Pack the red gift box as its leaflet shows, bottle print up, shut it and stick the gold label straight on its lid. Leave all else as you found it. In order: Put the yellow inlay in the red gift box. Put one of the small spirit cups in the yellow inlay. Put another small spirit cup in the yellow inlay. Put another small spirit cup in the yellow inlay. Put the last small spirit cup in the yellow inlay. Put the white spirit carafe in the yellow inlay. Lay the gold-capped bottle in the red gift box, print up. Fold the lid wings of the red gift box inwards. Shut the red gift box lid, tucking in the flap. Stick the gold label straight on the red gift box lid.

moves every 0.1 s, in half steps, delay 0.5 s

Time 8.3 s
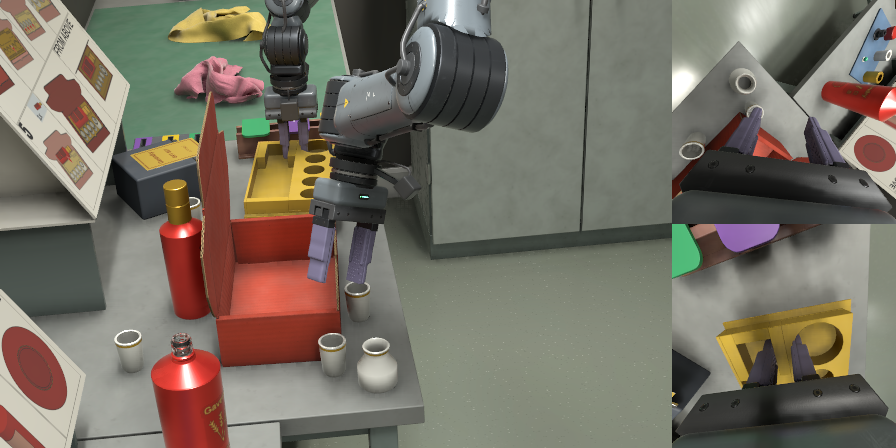C528 R464721733500600498600500497023e521609761 L482695570477589462429457443061e520604518

R509480389503498500500 L387488468540512488500
R507482388508498500500 L387498492542508486500
R498486391510500502500 L398518533536500489500
R495492391510502502500 L410540568527492494500
R492500393510502502500 L428556590517486495500
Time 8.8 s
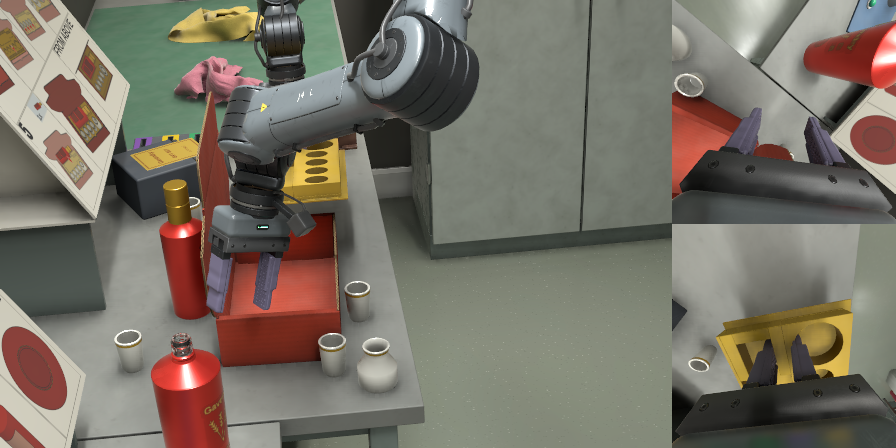C528 R465710704502599485600498503023e520613756 L449696560477595479421469447061e511600517

R487504393508500500500 L443560595509484498500
R482506400508500500500 L456562591504484499500
R484510411507500502500 L466562582501484499500
R487508436 L476550560500488500500
R491504457501500501500 L487538539499494501500
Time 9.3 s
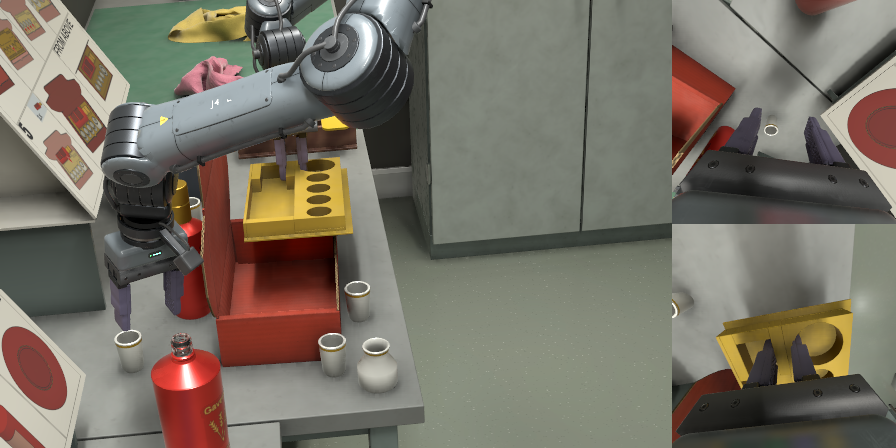C528 R466706673501600492600499503023e513623737 L420699563486598512417495444061e495604527

R495504477 L495522515499496501500
hold
R500500500 L500500500
hold
R500500500
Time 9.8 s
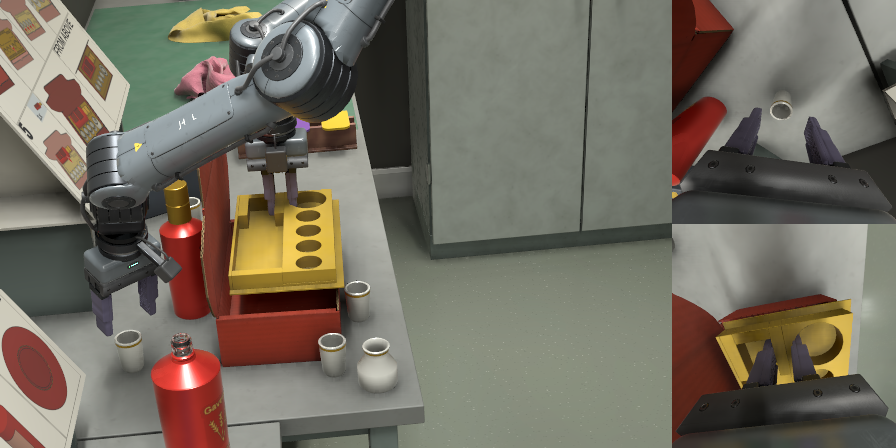C528 R462708648500600500600500503023e503626714 L408714585486598516426501433061e481611551

R490510501 L499506501
R482522501 L496512501
R484526501 L494516503
R494530500 L496518501
R501538499 L497522503
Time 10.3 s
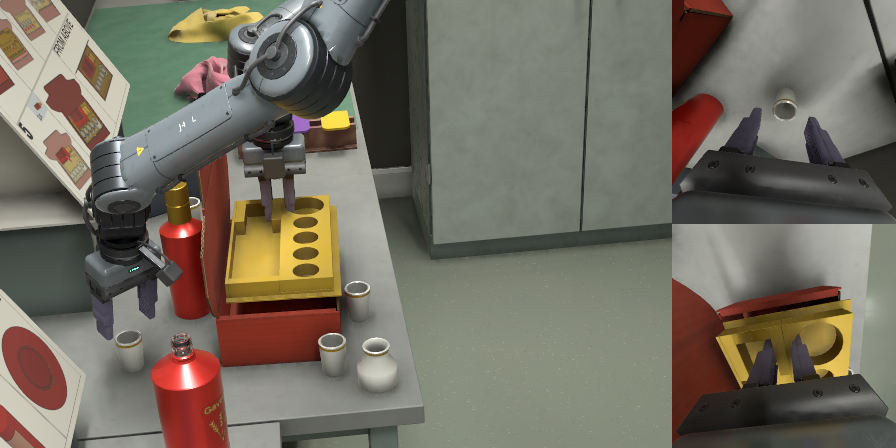C528 R462708645500600500600500503023e502626712 L408717587485598515427500432061e480612554

R500546500 L499522501
R499554501 L497520500
R500558500 L499518501
R501556499 L500514503
R500548500500500500515 L500510500500500500472
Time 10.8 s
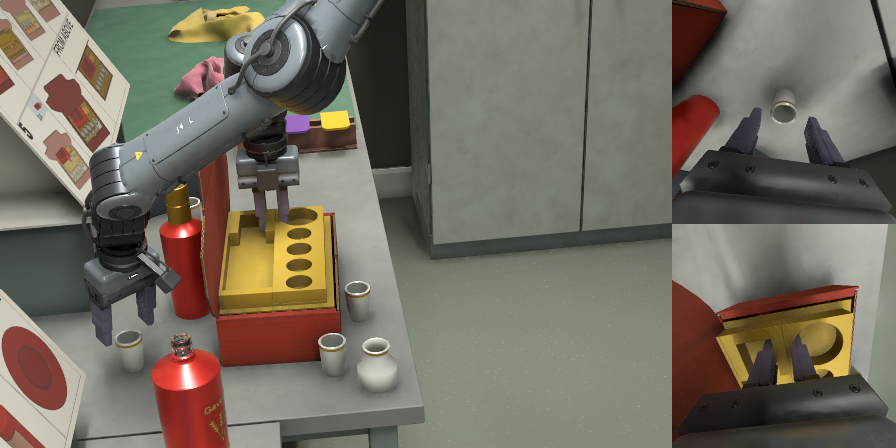C528 R459714645500600500600500503023e499625711 L407720588485598515427500432061e478612558

R499526499 L499506499
hold
R500500500
hold
L500500500
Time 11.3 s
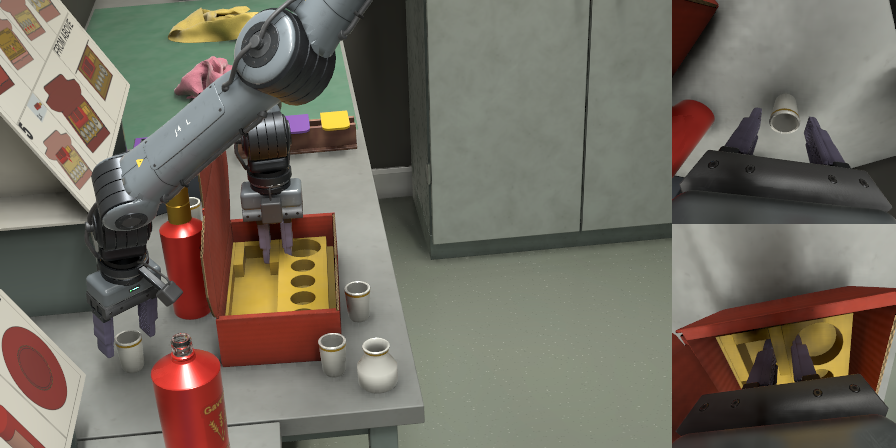C528 R459729646500600500600500503023e496624706 L407726588486598515427500432061e475612564

hold
hold
R500496500500500500523 L500496500
R500482500 L502478496
R501462501499500501500 L508456488501504499500
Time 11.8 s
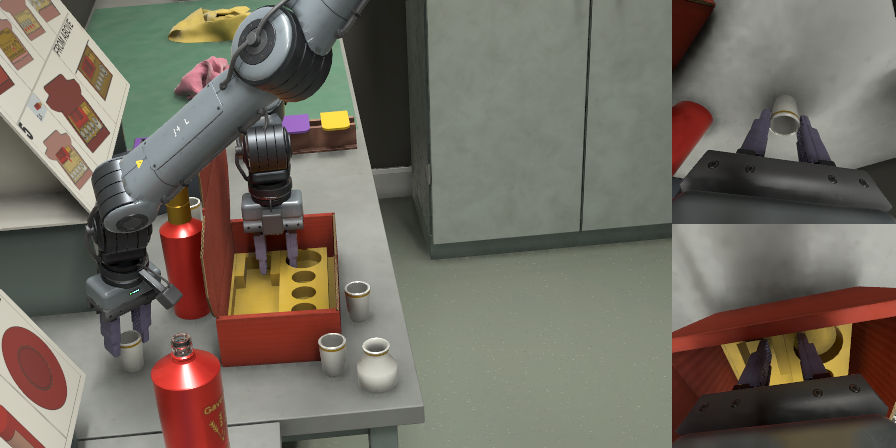C528 R459733645500600500600500503038e496624703 L406727588486598515427500432038e474611566

R501440504493502504500 L523440460503512494500
R501422513485506508500 L539432432508518490500
R500414527477510510500 L552434415510522491500
R502418544473514511500 L564436412510526491500
R505448571473516509500 L576442417508526490500
R503482589477516505500 L584446423507526493500e554460411
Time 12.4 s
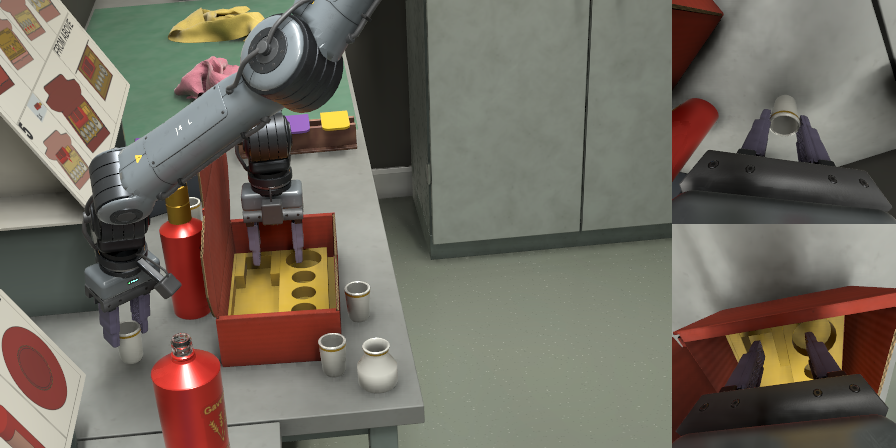C528 R459727646499600499600501503062e497624707 L408720586487598516425501434038e478612559

R495514596485514498500 L599454442504524496500
R483534591493510493500 L611462464500522500500
R465540589498510491500 L614476504497520503500
R447536581500510492500 L610488541494520505500
R427524569505508493500 L591498577495520507500
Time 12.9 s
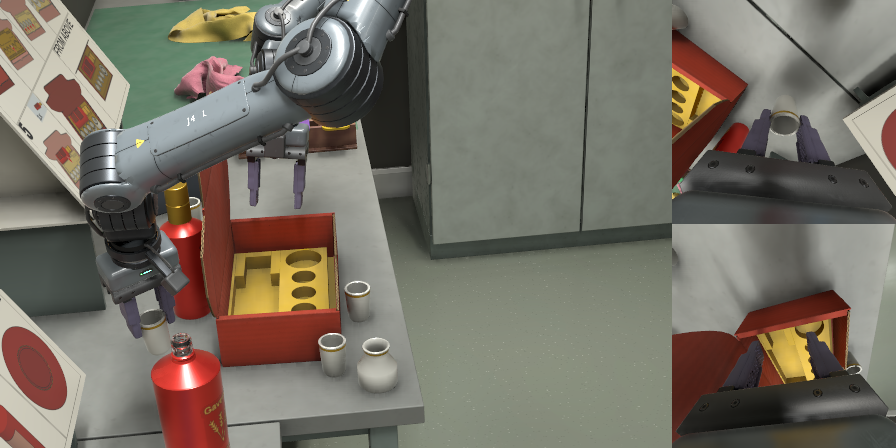C528 R460708658489597478599509490061e509623734 L424702564498597524413511452038e489605533

R411510554506508495500 L573504598498520507500
R402498541504508496500 L556510612498520507500
R401492531504508496500 L545516618500520506500
R407490523504508499500 L537526618501520504500
R420494516504506499500 L530536613501520504500
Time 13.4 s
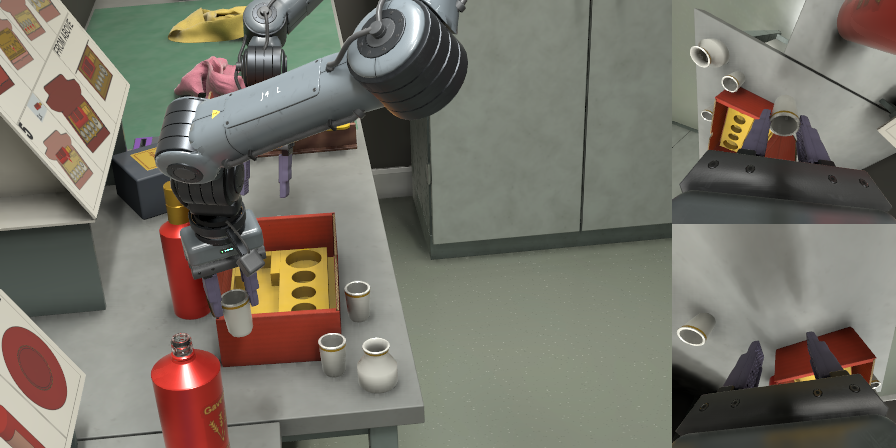C528 R450717682493596475598502479061e510618745 L454695564501598521405507470038e509596514

R444504510 L524554597500516503500
R463508504501502501500 L516568577500512503500
R484508504501502501500 L511564544500508503500
L505548517
L500526503
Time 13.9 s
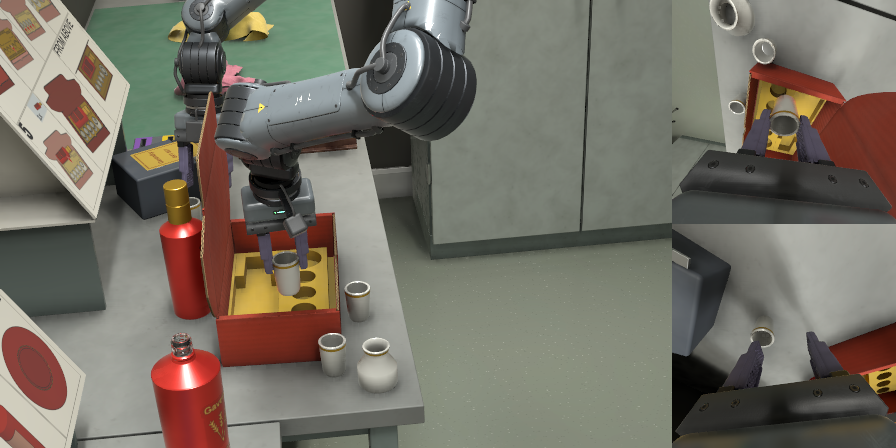C528 R425716691494598479596500472061e491615735 L467700595500598521401502489038e512606522

R500500497
hold
hold
R500520497 L496516501
R499540496 L491534502
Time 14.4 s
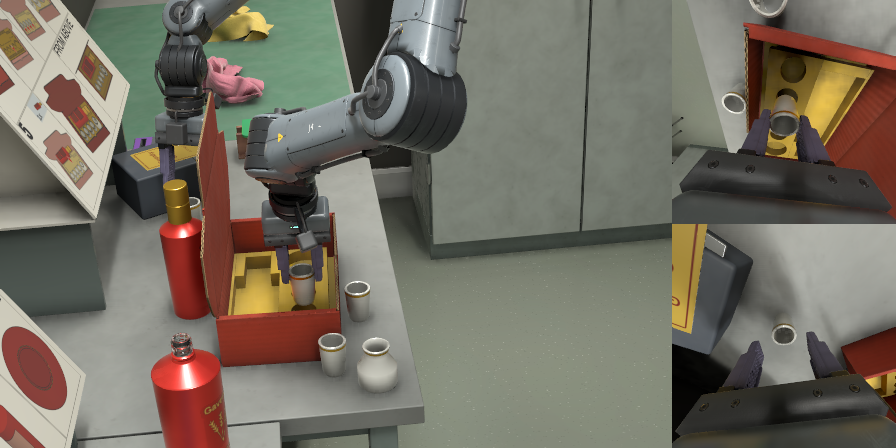C528 R418717692494598480596500471061e483612729 L471715609499598521400500497038e511617535

R499544493 L493538501
R499536496500500500472 L497532500500500500512
R499522499 L500518500
L501506501
hold
hold
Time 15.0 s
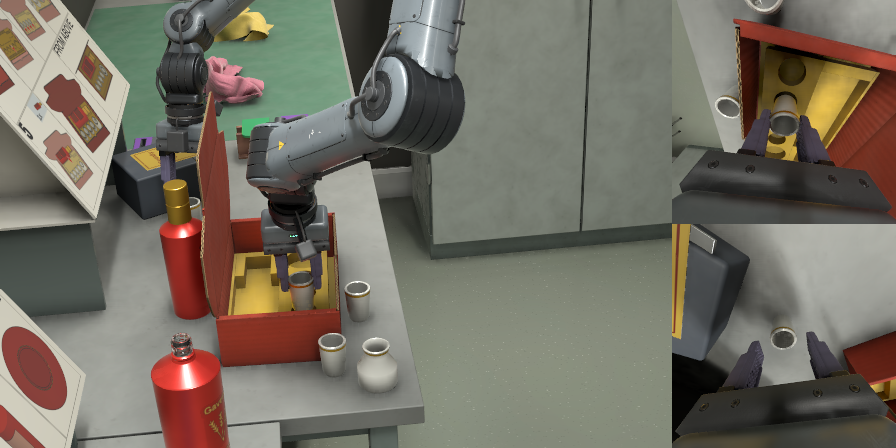C528 R418721692494598480596500471061e482612725 L470719609499598521400500497038e511618538

R501500499
hold
hold
R501498501 L500496500
R510480499 L500482500
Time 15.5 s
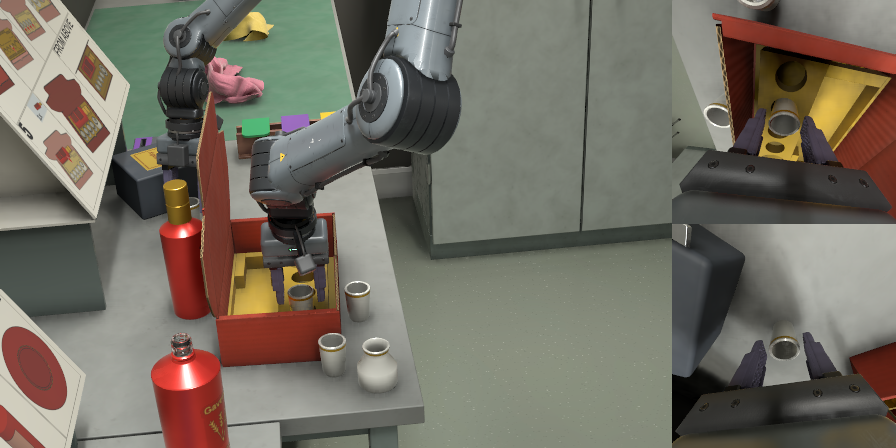C528 R417727691494598480596500471045e479612718 L470724610499598521400500497050e510619540

R523462495499498501500 L500468497500500500511
R551460491497496503500 L498462483501498501500
R579464482494494503500 L497460464503494503500
R598462473493492504500 L505462444503492503500
R606454465493490507500 L515466424503490503500
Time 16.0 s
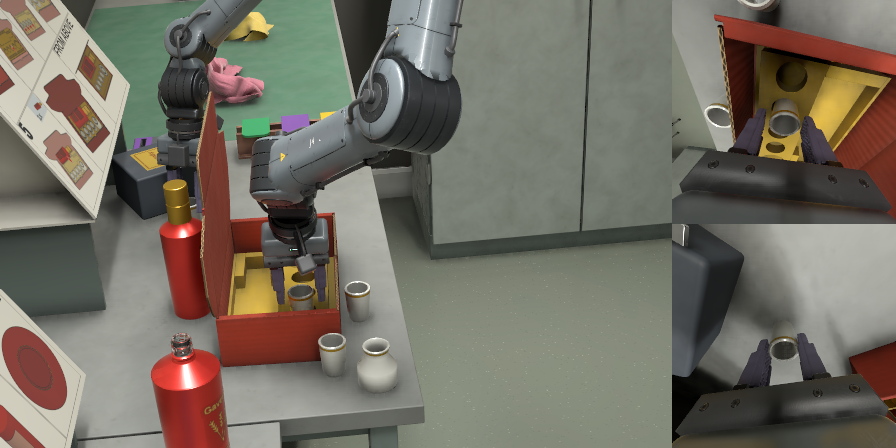C528 R418726691494598480596500471038e479612719 L470723610499598521400500497050e510619540

R607446451490490507500 L525472412500488500500
R598438432488488508500 L542480410496488498500
R576438414488486508500 L545498424496488498500
R556448395491486505500 L540524442497488497500
R540468380497488503500e488524454 L527538464500488497500
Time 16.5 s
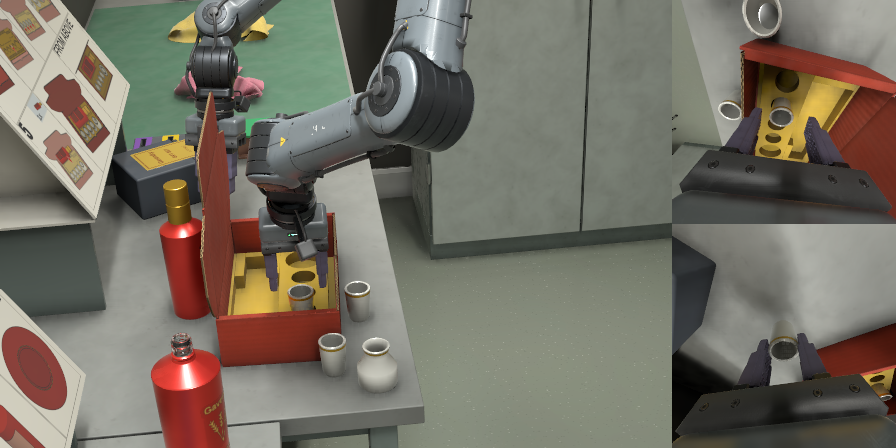C528 R434716688492597477597502475038e498616739 L470713602497598522400498493061e513614530

R530494373503488500500 L515538481501490499500
R529520374507488496500 L507526493
R528536377510488493500
R528546385510488493500 L500502500
R528552394512490492500
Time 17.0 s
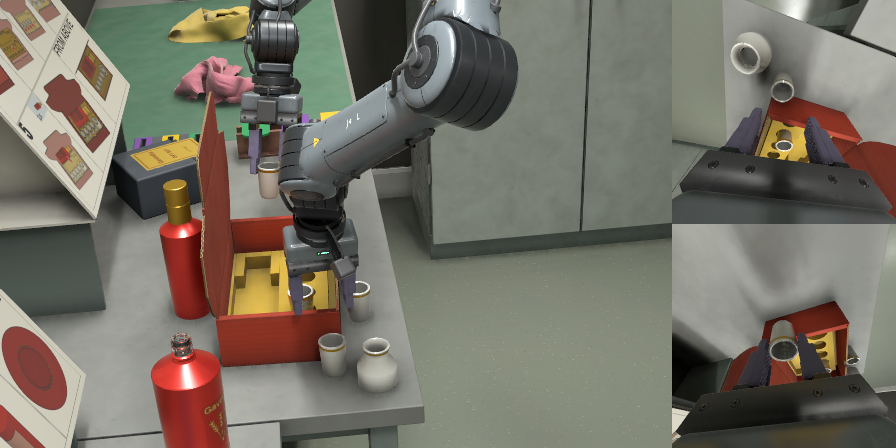C528 R458700668489594468599507486038e513618747 L480711581496598520402499482061e523602516

R524548416510492493500
R516538440507494496500
R508526471
R503512489501498499500
R500502500 L500500500
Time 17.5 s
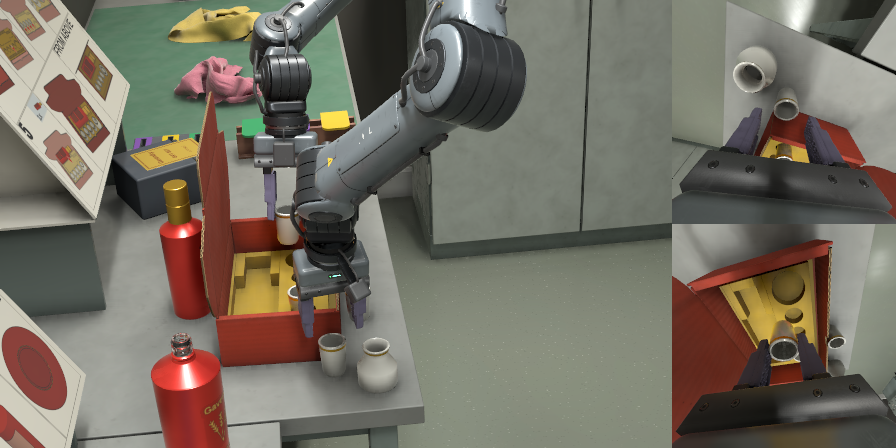C528 R466706634496596473600504498038e505626721 L482717578495598520403500478061e524603517

hold
hold
R501516501 L497520503
R501532501 L493540504
R501536501 L494544505
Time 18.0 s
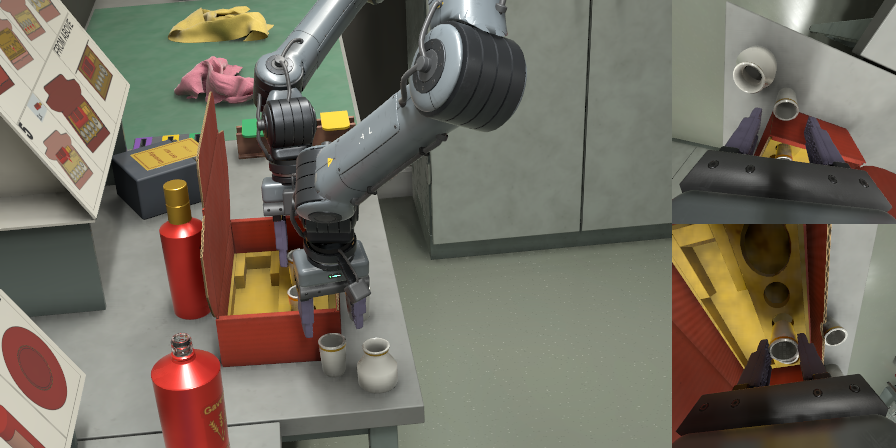C528 R470715620501598479600500503038e502626703 L482717579495598520403500478061e524603517

R500532500500500500512 L497536503500500500472
R499518501 L499520501
hold
R500500500 L500500500
hold
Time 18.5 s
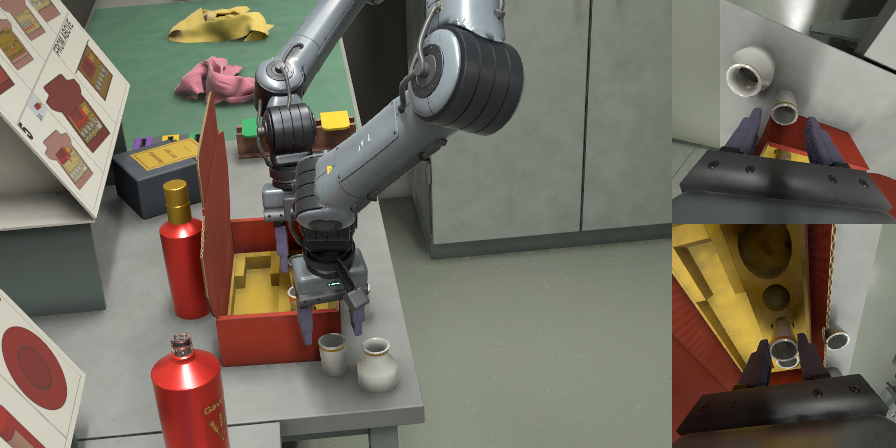C528 R470719620501598479600500503038e501626702 L481722579495598520403500478061e524605519

hold
R501496499500502500511 L500498497
R501476499500504503500 L500478494499500501500
R500456497498510504500 L498452489496502501500
R499450490495530510500 L492426470490508501500
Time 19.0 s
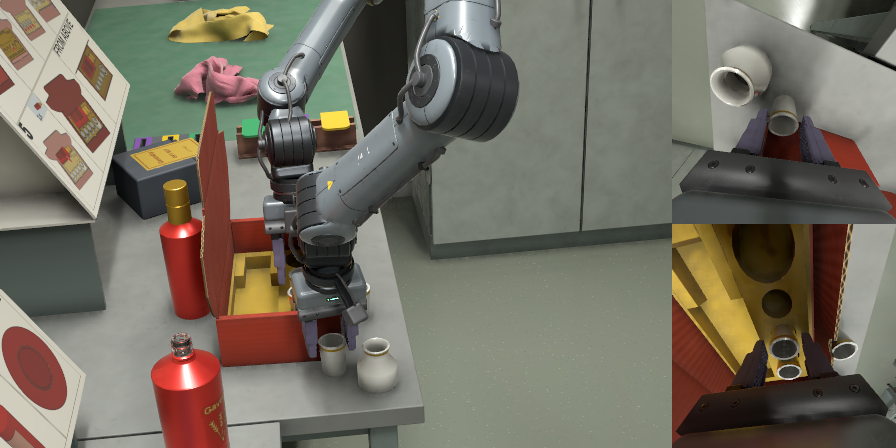C528 R470723620501598479600500503050e501626701 L481726579495598520402500478039e523608522

R499452482491552517500 L485406454489514502500
R512460478485564516500 L475396469497518503500
R525468477481570515500 L462400505507518502500
R550490481483572508500 L456432562524514500500e470490497
R576510485484570504500 L457470607537508499500e472528523
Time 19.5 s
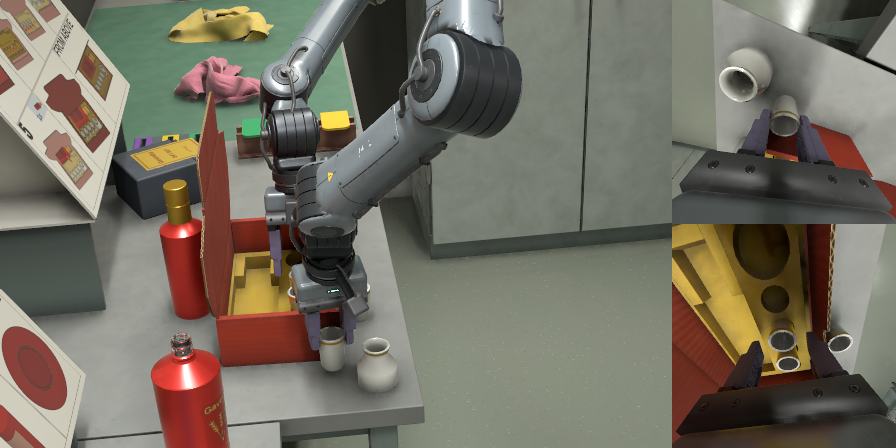C528 R470718620499598479600501499061e502627704 L481721578495598519402499478038e524605519

R578510491486570505500 L470504625531506499500
R561500496487572509500 L482528614516504496500
R544502498487568512500e512502445 L500558559489504497500
R530512500485558516500 L515582505469504499500
R516528499490538512500 L515576487475504499500
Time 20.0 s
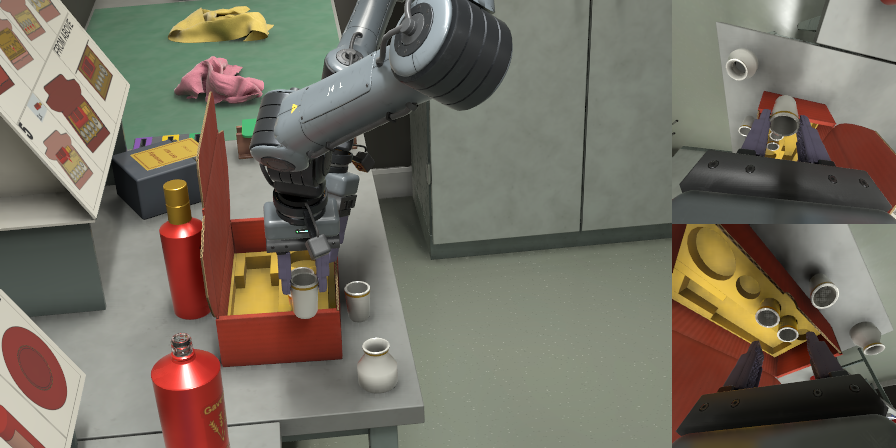C528 R476709614473593475581508442061e513629711 L472697577495597523400497492038e519593510

R508536500494518505500 L509556492489502499500
R499526501497506503500 L499528496496500501500
hold
hold
hold
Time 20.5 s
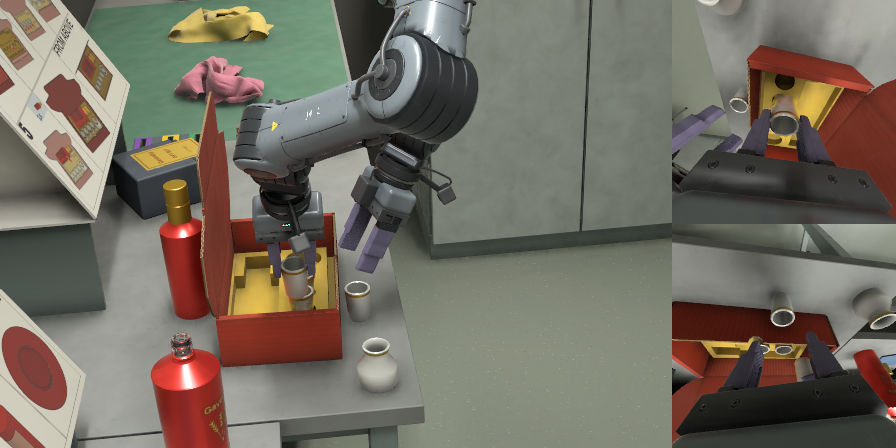C528 R492711613452587486531502405061e519631700 L470708598499597526400500497038e513609525

R492520500 L498518504
R486538499 L495536507
R487542498 L497540506
R490534498500500500472 L499532501500500500512
R494520497 L500518500
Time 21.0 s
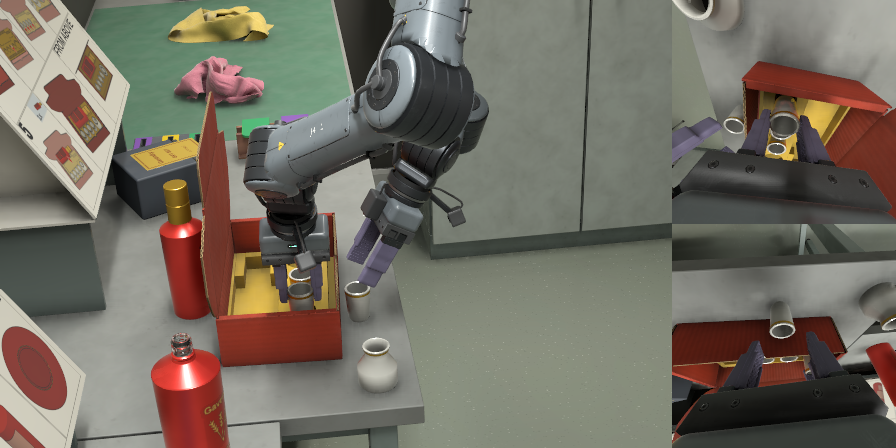C528 R493716613449585487523499403061e523631696 L471715597499598521400500498038e512612529

L499506501
R500500500
hold
hold
R501496501 L500496500500500500510
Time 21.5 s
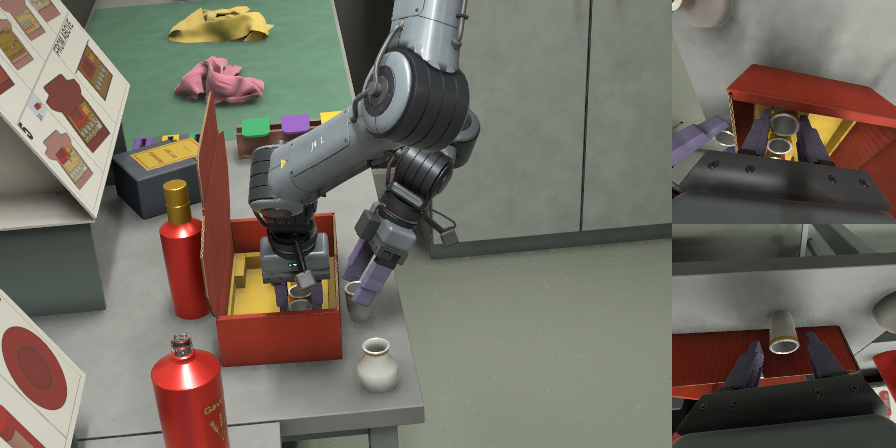C528 R490725613448585488523500403061e524631691 L470724598500598521400500498038e512615533

R505480506500496497500 L500480500
R511462515502486493500e478504556 L502460496
R525456537505466487500e468502605 L502440482504498502500
R537452558507446480500e472494639 L507432464
R525436563509432483500e472480642 L536454448497494500500
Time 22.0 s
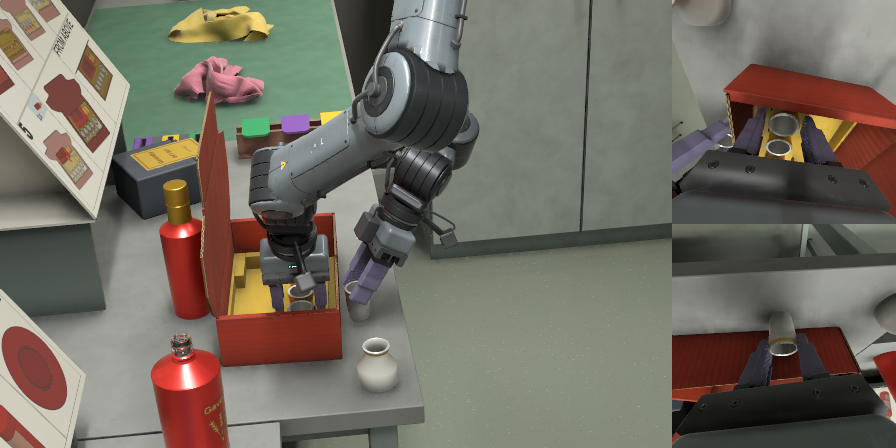C528 R490725612449585488523500403037e525631691 L470724598500598521400500498056e511615533

R496422555510428491500e473470619 L561484442489488499500
R452420533514434498500e474474575 L581510437480484499500
R414430513514440506500e477486531 L585520439477482499500
R401468504505436506500e483494508 L577510438479484498500
R409516507494432503500 L565496441483486496500
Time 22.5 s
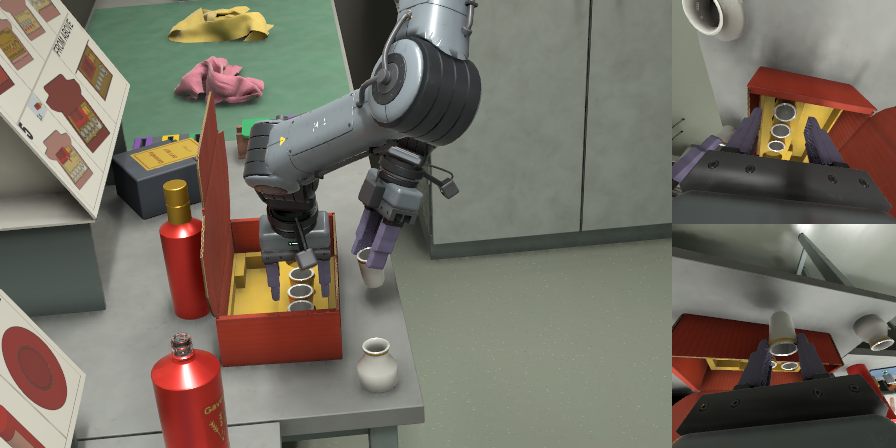C528 R496714622464591478552500414037e519631712 L472711592498598522400499496060e514609525

R431552514482434498500 L543502455489490497500
R457568515475440493500 L524514473494494497500
R478562515478456493500 L509512489
R488546508483472496500 L503504497
R497526503490486498500
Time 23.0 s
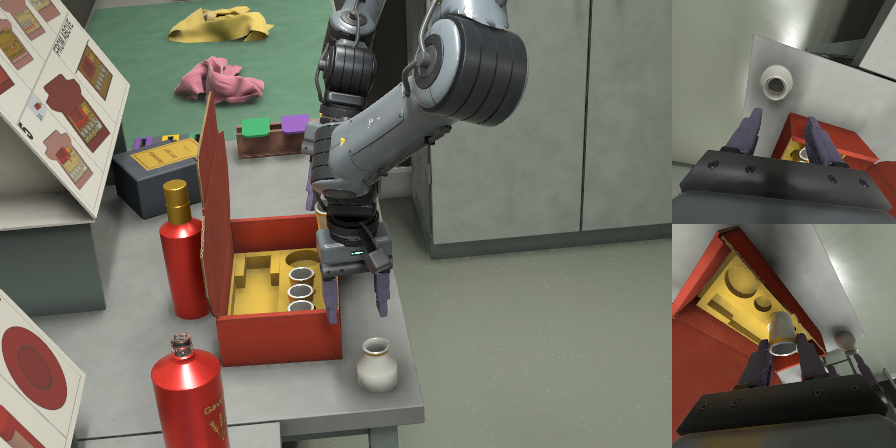C528 R478699628480593468592507461037e512625730 L493712576498600504402499482060e525601515

hold
hold
hold
R503518500 L497520500
R504536499 L494540500
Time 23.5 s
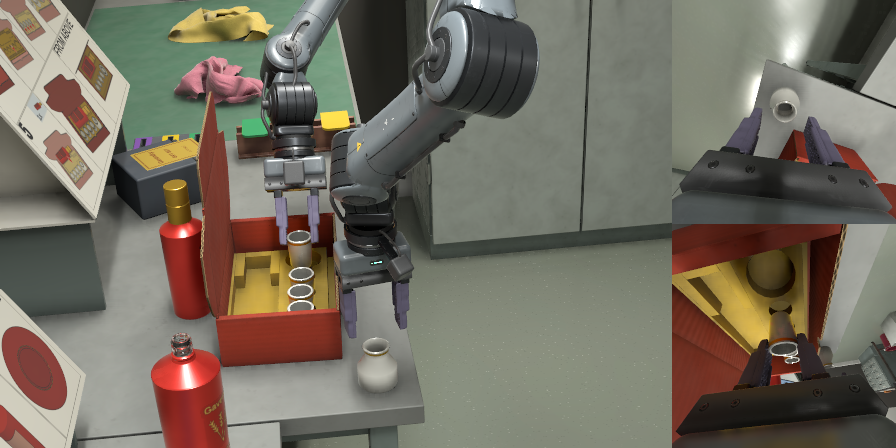C528 R469714631501585447600500502037e502622728 L497714570500600500403500478060e527598513

R504538499 L497544500
R500532497500500500513 L500536500500500500472
R499518499 L500522500
R500506500
hold
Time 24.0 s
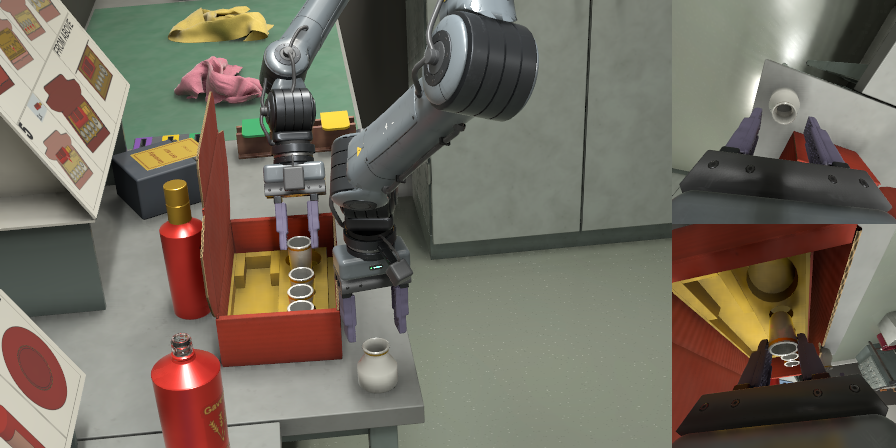C528 R470717631502585447600500503037e501622727 L497717571500600500403500478060e527599514

hold
hold
R500494500501500501509 L500496500
R499472501 L501482504497500500500
R497446508500496503500 L502466514
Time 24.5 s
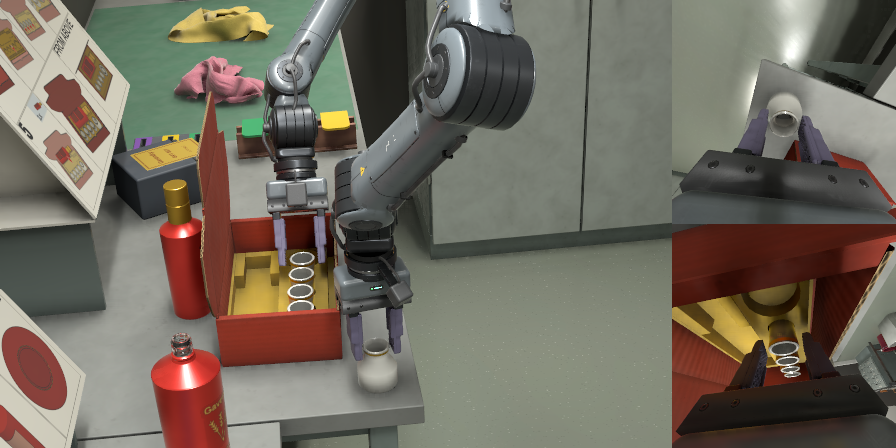C528 R470723631502585447600500503050e501624723 L497723571500600500403500478038e527603517

R489420532502484509500 L505464544492500500500
R482402554506470516500 L511468574485500498500
R474394572509460522500 L512470600483502499500
R471396578509456524500 L509468605483502502500
R465398580510454523500 L504464605487502504500
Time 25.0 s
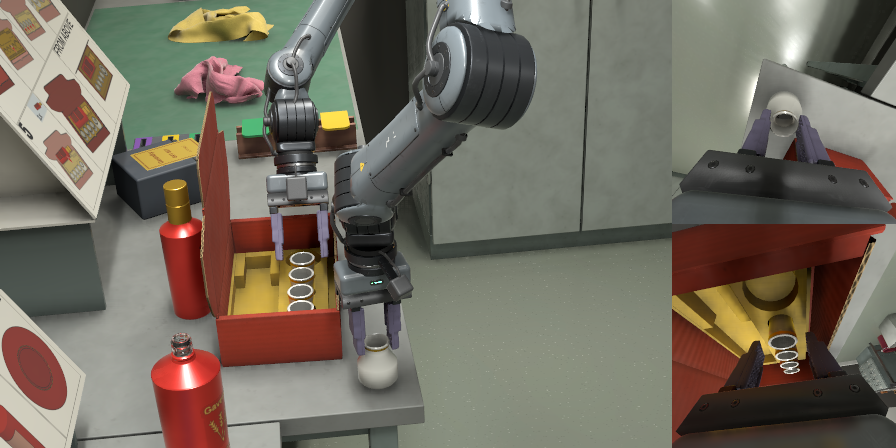C528 R470718631501585447600501503059e502623725 L497721571500600499403500478037e527603517

R458402584512452522500 L496460606493504504500
R444408581512450522500 L484454601501506507500
R431420579515450522500 L475452601508506509500
R408440559522450524500 L460450596515508511500
R390462530524450524500 L446452595521510511500
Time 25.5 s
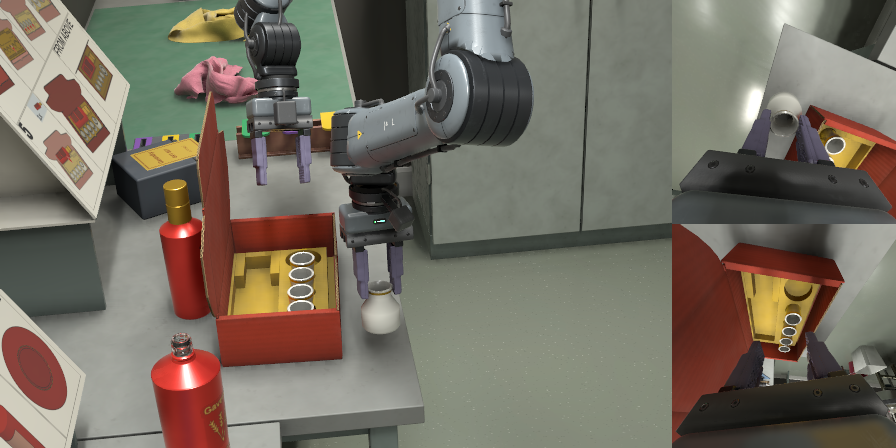C528 R464691648501588453592517535059e496612744 L499711594499599486402496479037e528614528

R398488471527446521500e401466412 L434466587520510507500
R419508420529442517500e387462367 L429482586517512501500
R446514387526440511500e396456341 L427510577509512495500
R465510378524442508500e419452328 L430534569501512489500
R479510379522446504500e449460322 L446554554498510486500
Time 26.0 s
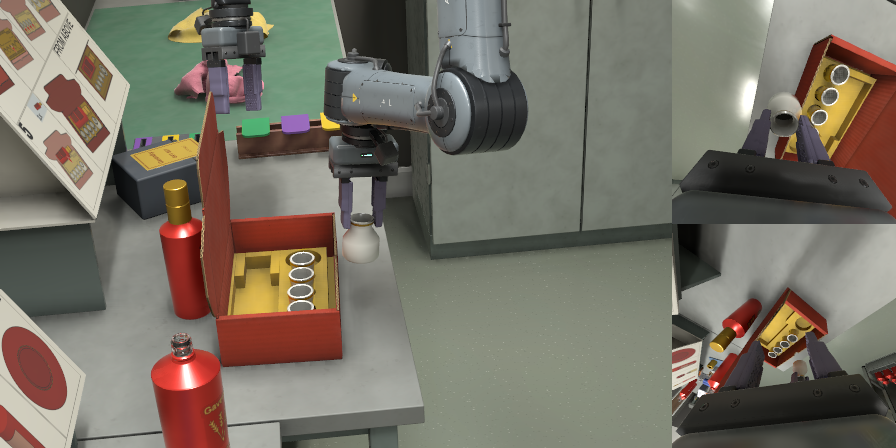C528 R444670668499595468561526575059e483595754 L492698622491599492402490485037e529625547

R488508386518450502500 L464566535496508487500
R497510408513462499500 L481560515496504493500
R500510441508476500500 L493542507
R500506470504488502500 L499524501500500500500
R499502490500496500500
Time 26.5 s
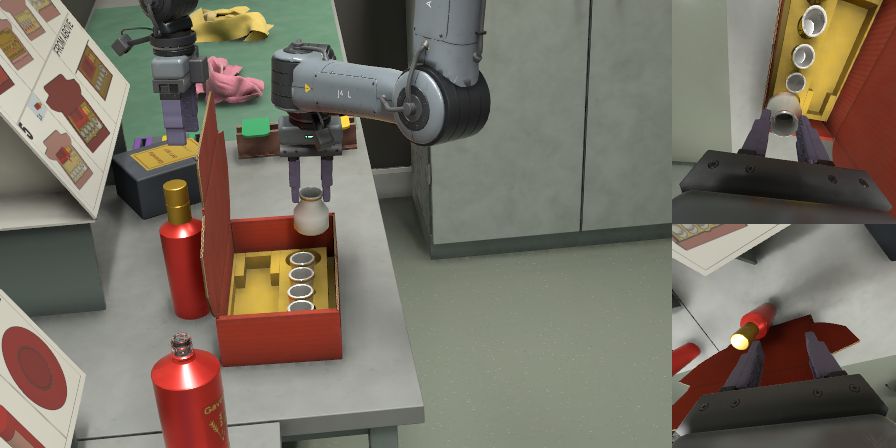C528 R427672643499600491509509599059e457584718 L473700644495600502400495495037e521631569

hold
hold
hold
hold
R501522499500494500500 L497516500
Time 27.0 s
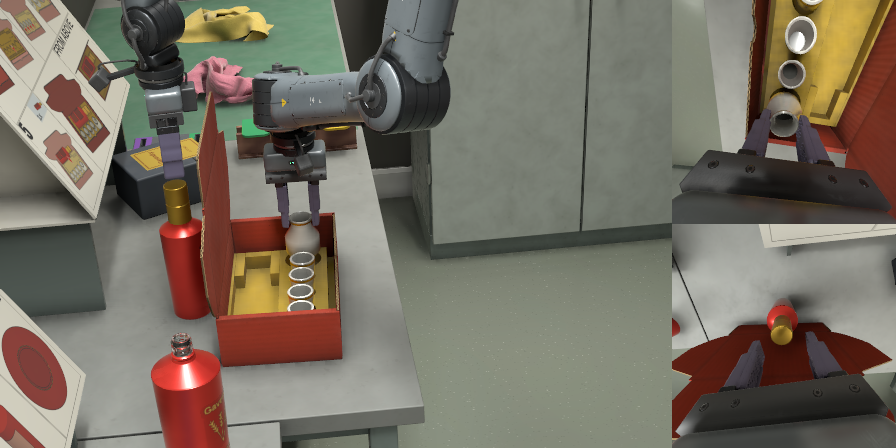C528 R426674625500600500483500598059e456579686 L469712647500600500400500497037e510630576

R503546494500488500500 L496534498
R504552496500490500500 L497538497
R501542499500496500460 L499532499500500500512
R500524500500500500460 L499518501
R500508500500500500460
hold
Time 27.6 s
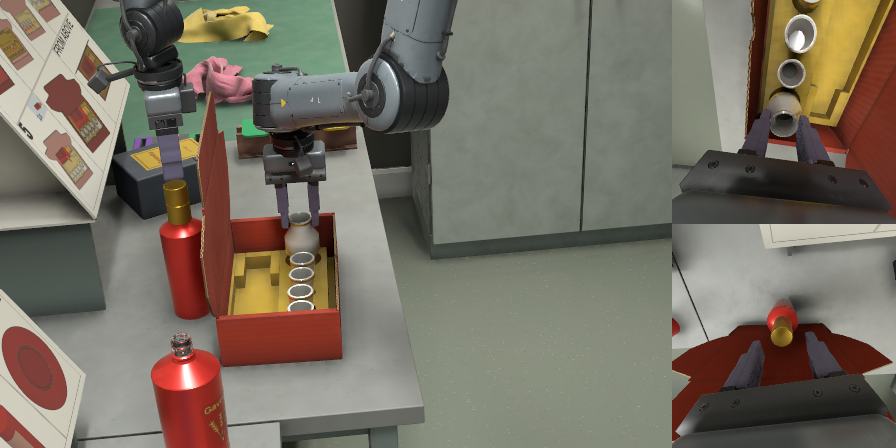C528 R426676625500600500481500598059e456580686 L469714647500600500400500497037e509630576

hold
R500500500500500500460
R500500500500500500490
R500500500500500500490
R500496500500500500490 L500498500
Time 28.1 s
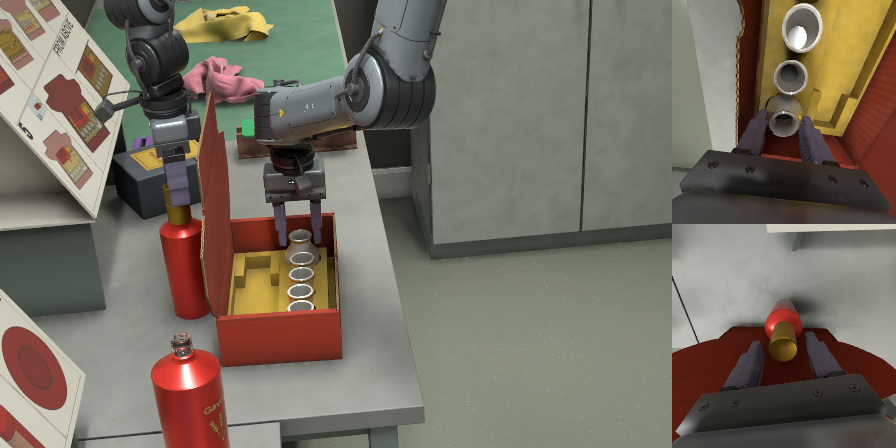C528 R426685624500600500477500597059e459584682 L468720647500600500400500497049e506629577

R497476506500502500500 L500484500
R492450515500506500500 L499468496501500501483
R487432545500514500500 L490462477508502509500e507496451
R484426574499524501500e466456596 L482464451515504516500
R481438601500532500500e469444612 L476464432519506521500
R483456618500538500500e479448611 L475460425523506522500
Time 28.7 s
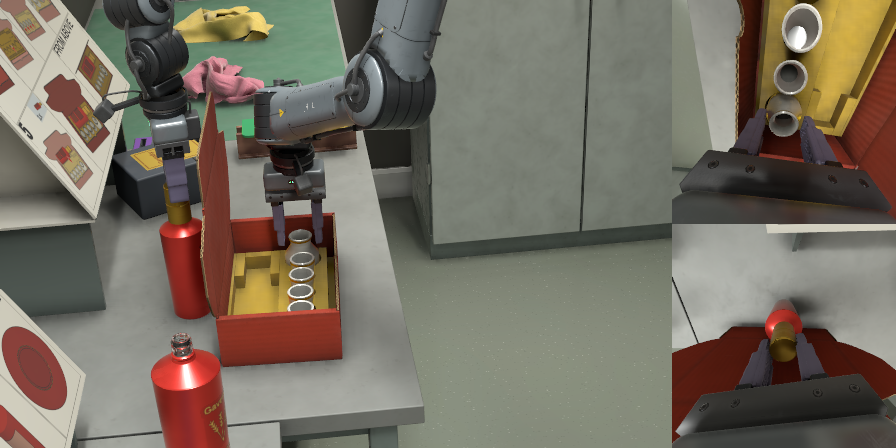C528 R426685625500600500477500597035e459584682 L468720647500600500400500497049e506629577

R487474628501540499500e496460614 L478458423526508520500
R490482628500540500500e509476611 L482456421526510517500
R497492627500532500500e522488610 L488452422525510512500
R511498625503526500500e530494605 L495450423524510508500
R541506614503532500500e541502601 L501448426523512501500
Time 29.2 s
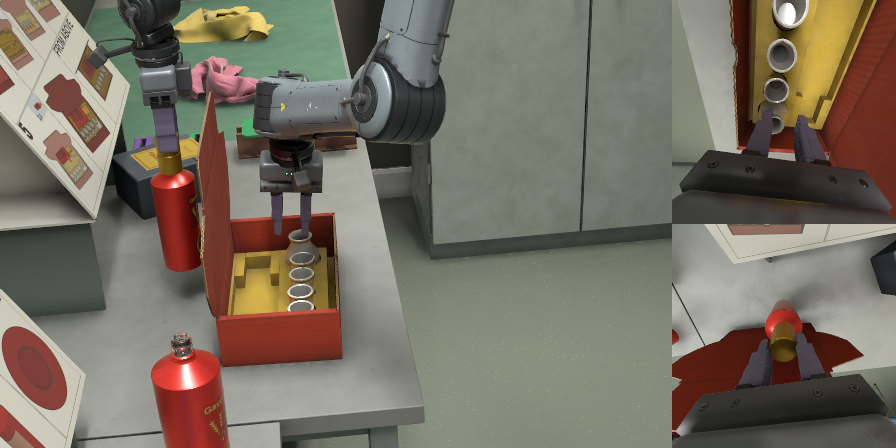C528 R423669640500600499494501600035e452574702 L465710637489599509401489499032e508626559

R573512595501542499500e551508600 L505444428523512493500
R602508564497552494500e555514588 L503444427523512487500
R613498527491556487500e555516572 L498446423521510484500
R601476468477546478500e539510546 L487450423519506482500
R576454417466536471500 L475456422516500482500
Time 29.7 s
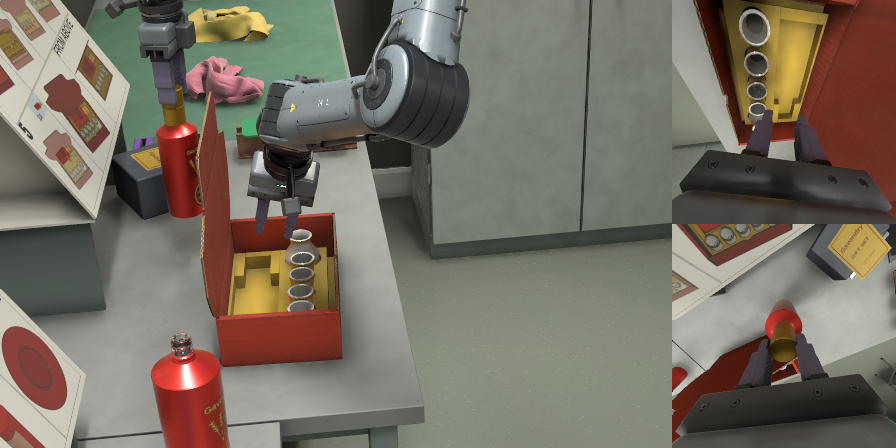C528 R422665675500600500527500596035e455568733 L461697616477591533403475503032e512610526

R545450386467532479500 L464460422513498485500
R526460371475532488500 L457464423513496488500
R516476363480540496500 L454470426513494488500
R511490366487548501500 L451474428512492489500
R512508370490552504500 L453480437509492492500
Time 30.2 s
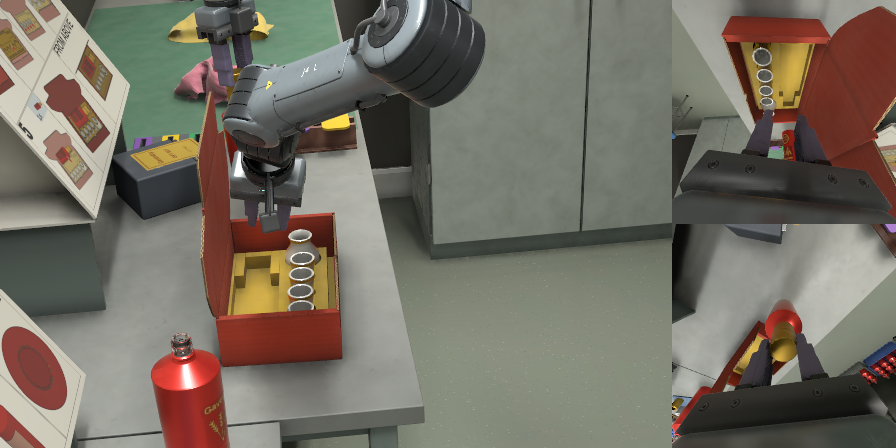C528 R448665687508599491566501575035e469571755 L461682595491584553402484508032e513590509

R510524372493554507500 L457486447507492493500
R511546393494550505500 L466496466506494495500
R508560414493542504500 L477504483506496497500
R505560452494526503500 L489504494
R502548479499512501500 L497502500500500500500
